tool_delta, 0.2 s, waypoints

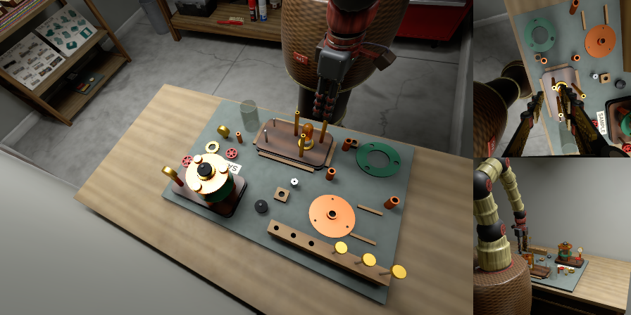R 147 472 400, -1 100 -1, -61 -1 -79, 36. Base. Camera 668, -16 85 50, 98 19 0

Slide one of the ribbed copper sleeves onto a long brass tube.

R521493503501500483500 B500500500
